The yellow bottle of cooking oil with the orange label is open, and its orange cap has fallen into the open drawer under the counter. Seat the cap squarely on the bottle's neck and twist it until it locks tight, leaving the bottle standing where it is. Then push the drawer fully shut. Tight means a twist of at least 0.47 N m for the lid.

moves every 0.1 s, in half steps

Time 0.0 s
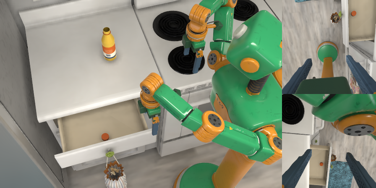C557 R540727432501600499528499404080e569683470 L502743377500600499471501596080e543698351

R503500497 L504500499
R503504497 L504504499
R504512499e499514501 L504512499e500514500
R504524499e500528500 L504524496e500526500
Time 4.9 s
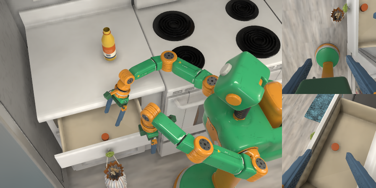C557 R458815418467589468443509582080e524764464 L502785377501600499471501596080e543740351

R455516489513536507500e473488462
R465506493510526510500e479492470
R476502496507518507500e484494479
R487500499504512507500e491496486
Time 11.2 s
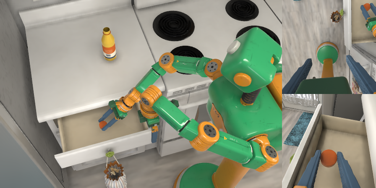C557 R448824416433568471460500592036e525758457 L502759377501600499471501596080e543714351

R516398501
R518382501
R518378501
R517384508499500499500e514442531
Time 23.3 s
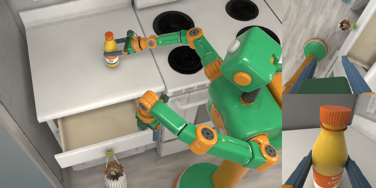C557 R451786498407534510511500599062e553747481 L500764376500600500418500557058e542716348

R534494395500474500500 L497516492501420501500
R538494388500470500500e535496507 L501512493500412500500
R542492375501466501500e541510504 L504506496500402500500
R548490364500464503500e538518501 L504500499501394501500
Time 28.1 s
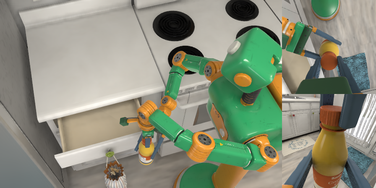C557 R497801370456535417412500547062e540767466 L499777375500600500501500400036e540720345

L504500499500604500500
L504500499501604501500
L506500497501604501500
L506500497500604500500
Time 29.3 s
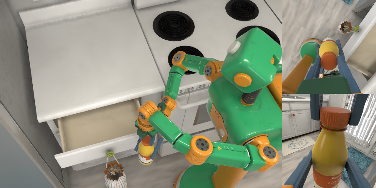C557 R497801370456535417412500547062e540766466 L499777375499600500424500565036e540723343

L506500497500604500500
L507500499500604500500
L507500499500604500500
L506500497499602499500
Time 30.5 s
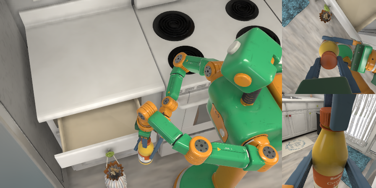C557 R496801370452535419414500551061e541768465 L499778375500600500528500596037e539724344

hold
R508498497499488501500
hold
R503498500500500500500 L504496499
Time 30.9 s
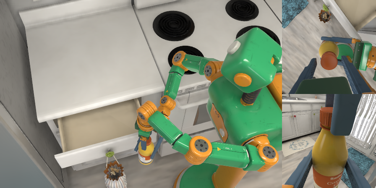C557 R497801370457534416411500546061e540767466 L499778375500600500531500595058e539724344

L506474497
R503498503500504500500 L507450493
R493492527500510500500 L513438476
R482484558500516500500 L523438455
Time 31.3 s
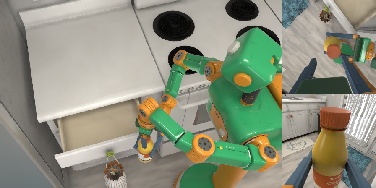C557 R495800374453534419414501550061e542766467 L500767372500600500531500595058e540720343

R468474592500524500500 L534450426e518466422
R458470613501532501500 L544468405
R455468619501534501500 L546478397
R456468617500534503500 L544478399499500499500
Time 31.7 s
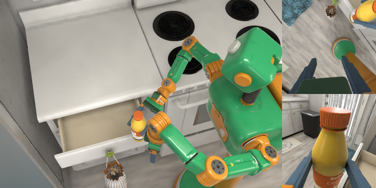C557 R486793398437535430426501567061e550756478 L508760353499600501532499595058e546715324

R458470616499534501500 L542480404
R456472620499536501500 L544480405
R455472625499536501500 L539482412
R454472629501538501500 L534484426e538490462
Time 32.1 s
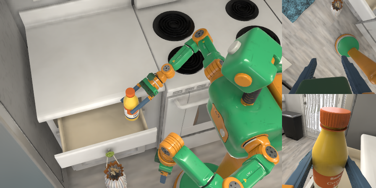C557 R476788424422534447444501583061e561749482 L516756335499600501532499595058e555715309

R452478636501540501500 L523490452e528486480
R451486640500540503500 L511496477
R452492642499540501500
R452496642500540500500
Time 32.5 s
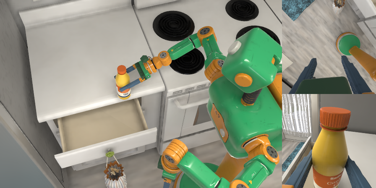C557 R466786453411535470468501595061e565747483 L518755331500600501532499595058e559713306

R454498640501540501500
R455496639501540501500
R458496639500540500500
R459496637500540500500
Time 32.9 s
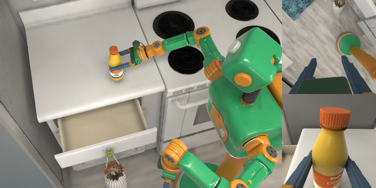C557 R456787482406535494493501600061e561747483 L518755331500600500532500595058e559713306

R465496626501536501500 L504500499
R472498610501532501500
R478500596500530500500
R482500583500526500500
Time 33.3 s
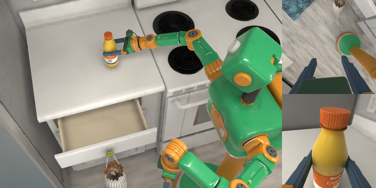C557 R449788504407535513515501599061e552748481 L518755331500600500532500595058e559713306

R486502574501522501500
R493504550501516501500
R500508520500508500519
R506510503
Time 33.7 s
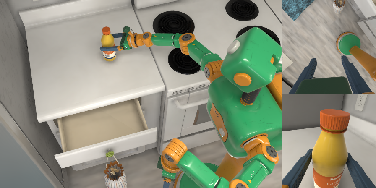C557 R447789512408534521522501597080e545751477 L518755331500600500532500595058e559713306

hold
hold
hold
hold
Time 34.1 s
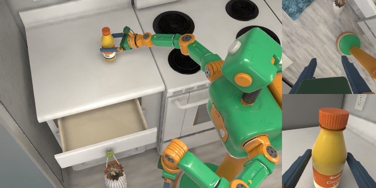C557 R447790512408534521523500597080e545752477 L518755331500600500532500595058e559713306

hold
hold
hold
hold
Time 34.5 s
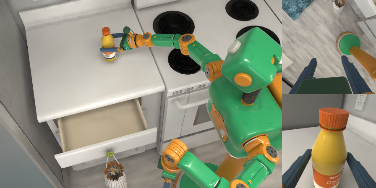C557 R447790512408534521523500597080e545752477 L518755331500600500532500595058e559713306

R507496499 L506500497
hold
L506500497
hold
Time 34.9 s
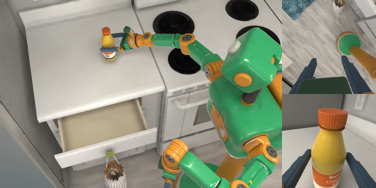C557 R447790512409534521523500597080e545751477 L518755331500600500532500595058e559713305

hold
R507498499
R520496494
R535494487
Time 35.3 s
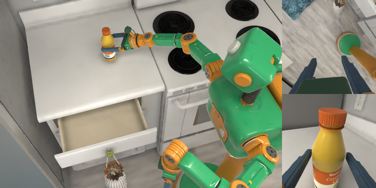C557 R449789512409534521523501597080e547751478 L518755331501600500532500595058e559713305

R545492483
R548488483500498500500
R551488483
R551488486
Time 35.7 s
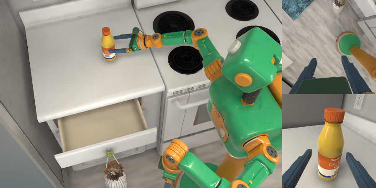C557 R459787509409535521523500597080e558748482 L518755331501600500532500595058e559713305

R549488487
R542494480500500500500
R531506460500500497500
R522522435499500490500
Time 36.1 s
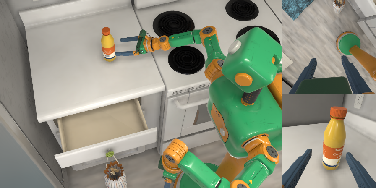C557 R466787505409535522523500597080e567747483 L518755331500600500532500595058e559713305

R522536407497500486500e517520494
R524546388496498482460e513538490
R518548380496498482460e500550486
R515550377494498480460e477544486
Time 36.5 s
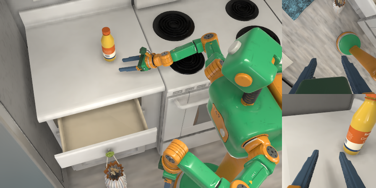C557 R471797480415547521524499597037e570754481 L518755331500600500532500595058e559713305

R512550377494498480460e459532487
R515550380494498480471e448528485
R520548384494498480500e448538476
R522548384494498480500e453556462
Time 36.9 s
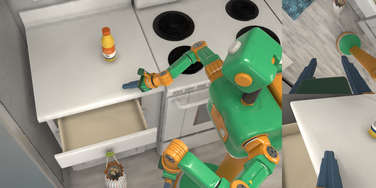C557 R474807455422559520524499597000e560762477 L518755331500600500532500595058e559713305

R524548383494498480500e460570444
R528546381493498482500e467572431
R534544378493496482500e473566422
R538544380494496483500e477558415
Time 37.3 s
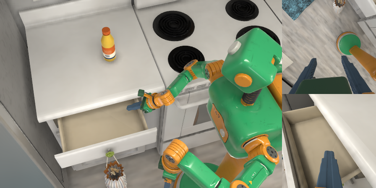C557 R480817431430569518524499597000e553777463 L518755331500600500532500595058e559713306

R541544380494496483500e484550411
R542544384494498483500
R542548387494498483500
R535552394496498484500
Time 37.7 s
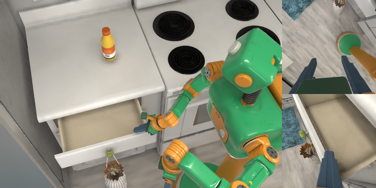C557 R488827408439578516524499597000e551786444 L518755330500600500532500595058e559713306

R528560404494498486500
R521566422494498489500
R513566456
R506556483
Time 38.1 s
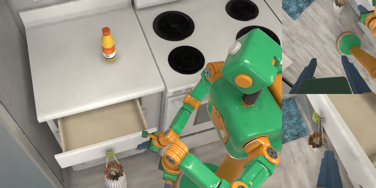C557 R491839395444581515524499597000e551788430 L518755330500600500532500595058e559713306

R503530497496498499500
hold
hold
hold
hold
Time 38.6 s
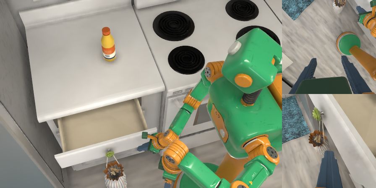C557 R492843394444582513523500597000e551788430 L518755330500600500532500595058e559713305

hold
R497502503
hold
R497500503
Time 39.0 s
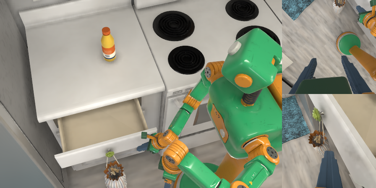C557 R491843394444582513523500597000e551788430 L518755330500600500532500595058e559713305

hold
R501500501
hold
R499500513
R490498541
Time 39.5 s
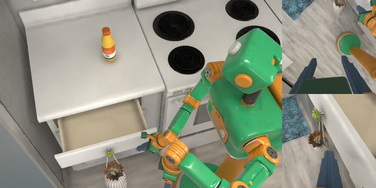C557 R491843395444582513523500597000e550788431 L518755330500600500532500595058e559713305

R482498564501504501500
R480500576504514507500
R479500581506524511500
R478500588507528513500
